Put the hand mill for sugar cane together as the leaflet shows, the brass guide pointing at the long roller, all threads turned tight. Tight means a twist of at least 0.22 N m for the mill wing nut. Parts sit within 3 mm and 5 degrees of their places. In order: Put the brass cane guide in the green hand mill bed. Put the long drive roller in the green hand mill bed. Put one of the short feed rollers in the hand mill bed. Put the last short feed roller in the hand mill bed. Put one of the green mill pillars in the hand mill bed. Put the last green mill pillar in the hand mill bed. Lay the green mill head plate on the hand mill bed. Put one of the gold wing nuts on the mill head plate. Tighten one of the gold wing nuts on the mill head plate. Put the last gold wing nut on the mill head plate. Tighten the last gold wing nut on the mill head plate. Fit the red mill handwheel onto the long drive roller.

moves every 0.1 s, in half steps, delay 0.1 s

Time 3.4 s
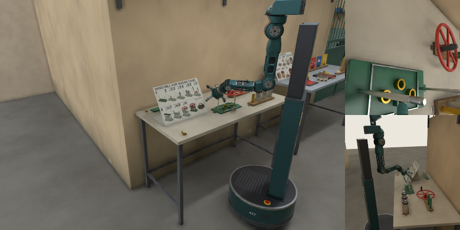C525 R583669708503552585590461520148t500416653i573542653m427542653e661625648

hold
R501486486488494502500t500506500i495497500m505497500
R501466465466484509500t500512500i490494500m510494500
R504452452453476514500t500511500i490494500m510494500
R503448448448470517500t500508500i491495500m509495500
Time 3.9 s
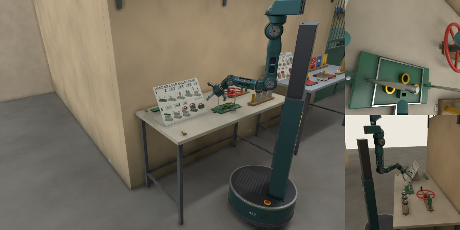C525 R583665703495565575589470533133t500425653i565537653m435537653e664625647

R503448446449468519500t500506500i491495500m509495500
R500448445451466522500t500505500i491495500m509495500
R500450445452466524500t500506500i491495500m509495500
R499450448456468524500t500507500i491495500m509495500
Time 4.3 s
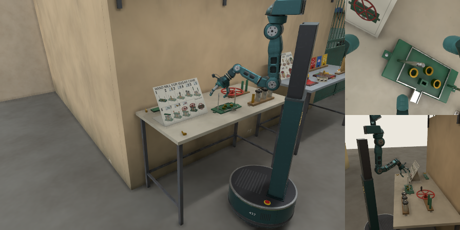C525 R583654690468585542580500560111t500433653i554531653m446531653e668625643

R500462463469476519500t500508500i490494500m510494500
R500484484485488510500t500508500i490494500m510494500
Rt500508500i490494500m510494500
Rt500508500i490494500m510494500
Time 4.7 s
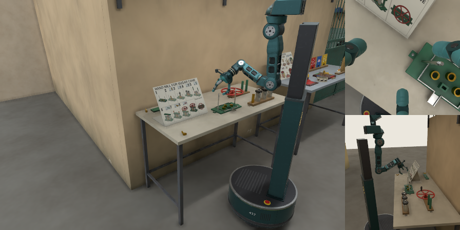C525 R582648683454586521570521569086t500443653i542524653m458524653e666625641

Rt500508500i489494500m511494500
R500500500t500510500i489494500m511494500
Rt500512500i489493500m511494500
Rt500512500i490494500m510494500 B499500499
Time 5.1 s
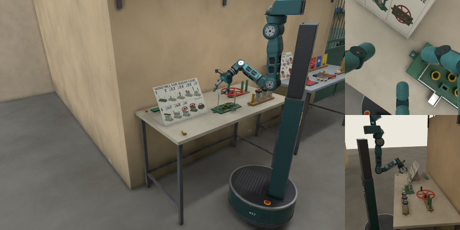C525 R582648683454586521570520569059t500455653i530517653m470517653e666625641

Rt500513499i494497499m505497499 B494500491
Rt500513499i496498499m504498499 B486500479
Rt500502499i496498499m504498499 B477501465
R506496499t500508497i486492494m514492494 B469501453
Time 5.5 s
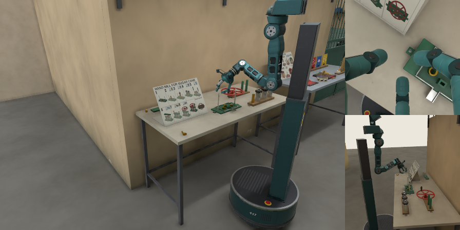C525 R587649685455587522573520566036t500471652i522513652m478513652e668625640

R508496498t500503500i500500501m500500501 B461502443
Rt500502501i504502501 B456503435
Rt500501502m494504503 B452503429
R500500500t500500501i503502501 B450503427
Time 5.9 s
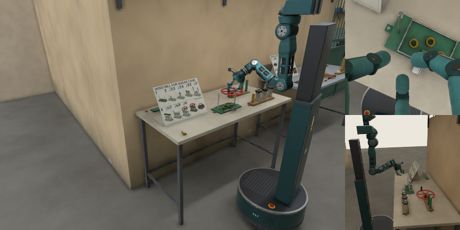C525 R611648690460586530583521552031t500473652i519511652m480511652e682625632

Rt500502500 B449504425
B450504426
B452503431
B457503438
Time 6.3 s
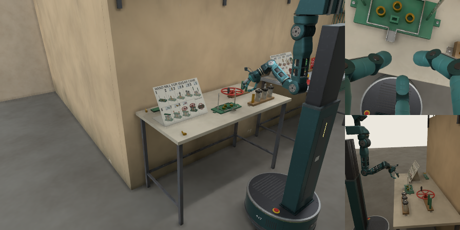C525 R642648689467586538593521532032t500475652i521512653m479512653e697625617

B463502445
B469502456
R495502503 B477501467
B486501480
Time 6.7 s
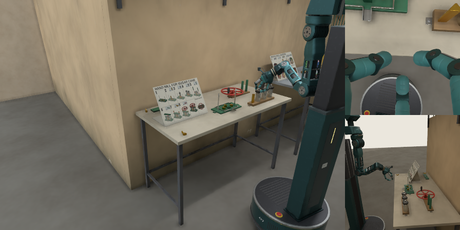C525 R663648684474586543596521517032t500476652i521512653m479512653e707625603

B496501492
R497502504 B506500491
B517500479
B527500463
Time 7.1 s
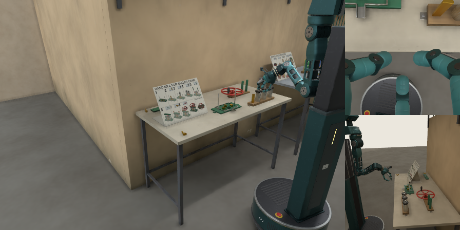C525 R666648685476586544597521514032t500476652i521512653m479512653e708625601

B536499450
B544498438
R501502506 B550497430
B555496426
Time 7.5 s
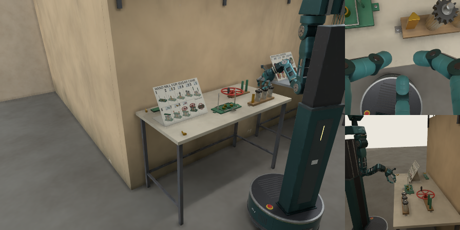C525 R675648707482586547598520499032t500476652i521512653m479512653e705625616

B557496423
R503500501 B557496424
B555496426
R504500498500502500500 B551496432
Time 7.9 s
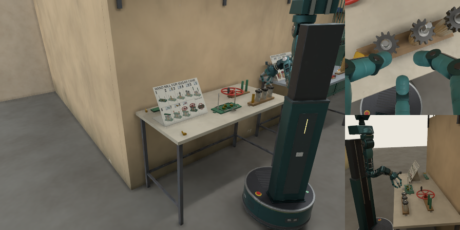C525 R695648737493587550595520477032t500476652i521512653m479512653e703625640

B545497440
R500498496500500500500 B537497452
B528498464
B518499479
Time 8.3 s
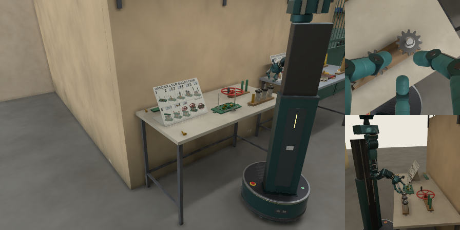C525 R715648756502587550590520460032t500476652i521512653m479512653e706625660

R497498495 B508499493
R495498496
hold
hold
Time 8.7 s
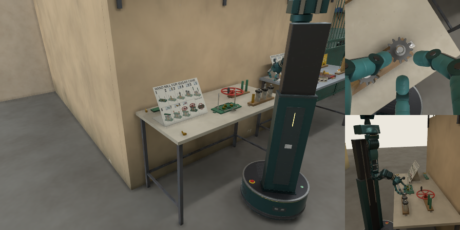C525 R717648758504587550589520458032t500476652i521512653m479512653e708625665

hold
hold
hold
hold
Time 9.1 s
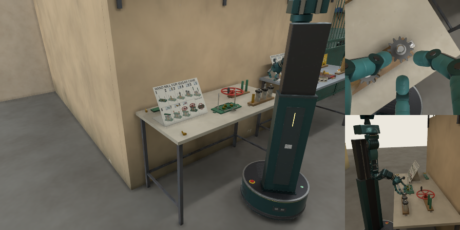C525 R717648758503587550589520459032t500476652i521512653m479512653e707625665

hold
R468494508504492495500
R434490518510484492500
R408490516517476493500
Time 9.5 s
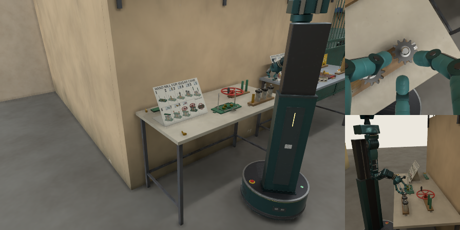C525 R713647760503585552591519463032t500476652i521512653m479512653e708625665

R396492509522470495500
R389502492520466496500
R393514474511466499500
R406526458492466498500
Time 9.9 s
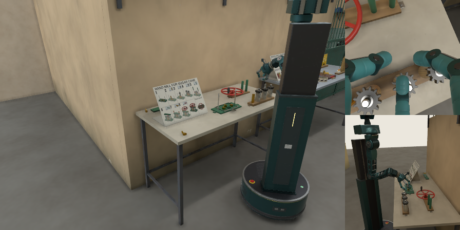C525 R690647760494578562597518486032t500476652i521512653m479512653e711624659

R423534446471466493500
R439536442457470487500
R453536444447474483500
R466538441447476481500
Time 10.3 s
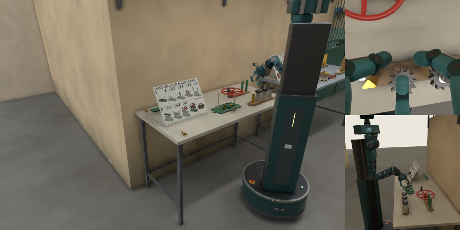C525 R674654748488590541599510505032t500476652i521512653m479512653e714625662

R471538438448476480500
R477538437454478482500
R482536442463480486500
R490522465478488494500
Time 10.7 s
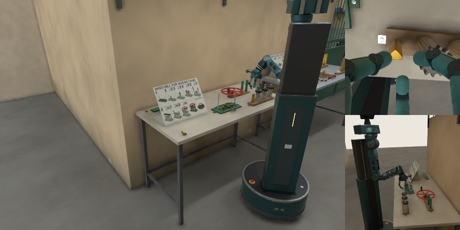C525 R668663734498600506598500520032t500476652i521512653m479512653e711625675

R498506488492496498500
hold
hold
R500516504
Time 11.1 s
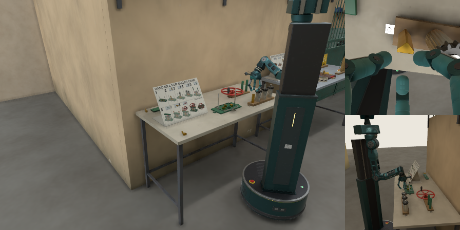C525 R668665730500600500597500523032t500476652i521512653m479512653e711625677

R500532509
R501534511
R500528509
R500530504501500502500
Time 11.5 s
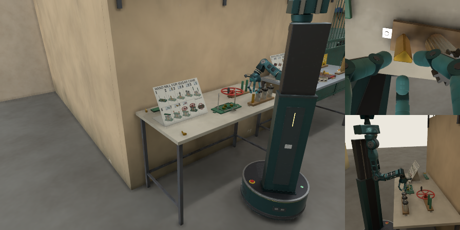C525 R668671732500600500597500523032t500476652i521512653m479512653e711625677

R501534502
R500532500
R500526500
R499516498
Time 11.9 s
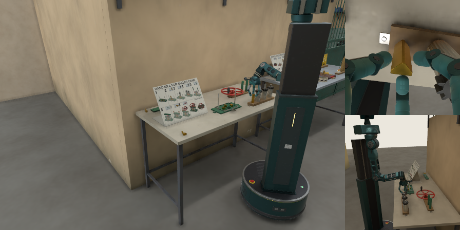C525 R668677733500600500597500523032t500476652i521512653m479512653e711625676

hold
R500500500
hold
Rt500502500i497498500m503498500
Rt500508500i492496500m508495500
Rt500512500i490494500m510494500
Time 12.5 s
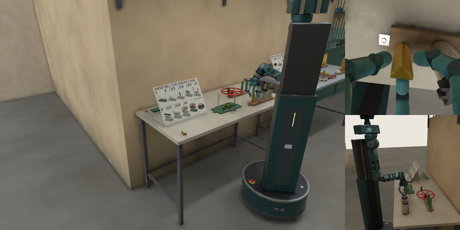C525 R668679732500600500597500523031t500476652i521512653m480512653e711625676

Rt500503499i496498498m505497498
Rt500507496i489494494m511494494
Rt500513492i482490488m518489488
R502498499t500518491i478487486m522487485
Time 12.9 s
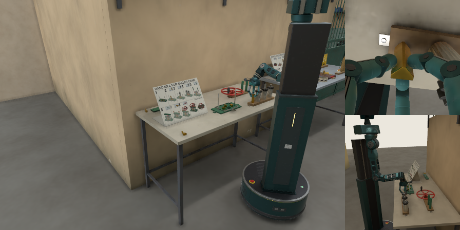C525 R668679732500600500597500523015t500483652i514508652m487507652e711625676

R500488500t500516491i479488486
R500476500t500515492i480488487
R500468500
R500466500
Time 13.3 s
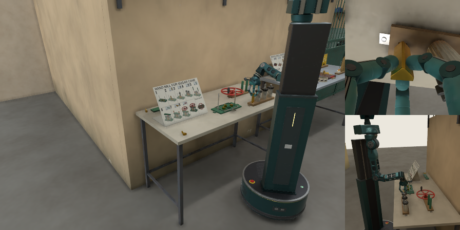C525 R668677732500600500597500524012t500485651i512507651m488507652e711625676

R500478500
hold
R500498500
hold
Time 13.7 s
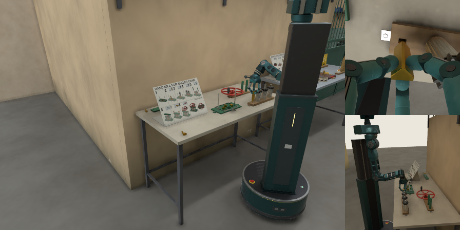C525 R668672732500600500597500523012t500485651i512507651m488507652e711625676

R496496497
R477482478
R454470457500502500500
R434464442
R423464437499502498500
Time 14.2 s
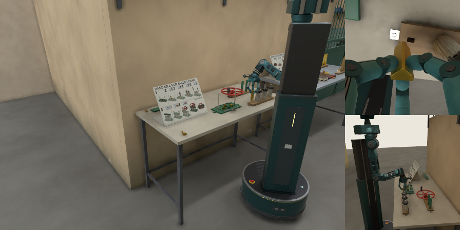C525 R663669728500600500597500523012t500485651i512507651m488507652e711625675

R413472441497504499500
R406482449498504501500
R400494459
R397506470498504501500
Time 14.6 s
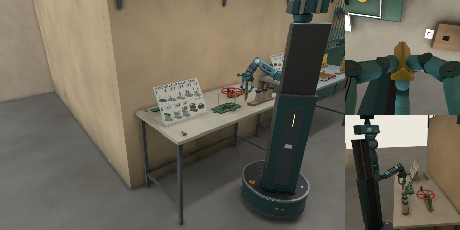C525 R645663715501600500598499521012t500485651i512507651m488507652e708625677

R395516480
R395524487
R406530494500502500500
R423530501500504500500
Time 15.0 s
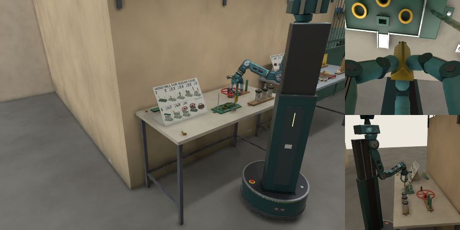C525 R622667710502600499598499519012t500485651i512507651m488507652e695624683

R455518504
hold
Rm521487485
hold
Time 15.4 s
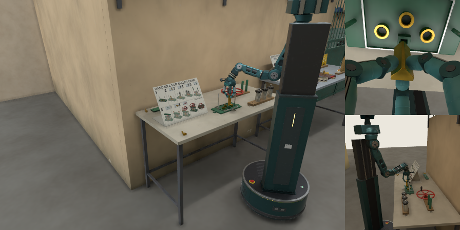C525 R611671709502600499598498518012t500485651i512507651m488507652e687621686

hold
Rm521486485
R499502503m521486485
R502506504i481488487m521486485
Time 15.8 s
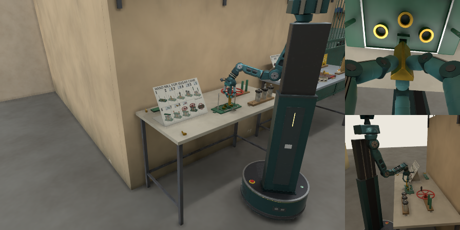C525 R612671710502600499598499517012t500485651i512507651m488507651e687621686

R502510504499500503500m521486485
R502512504m521486485
R501514502500500500500m521486485
R500514500m521486485
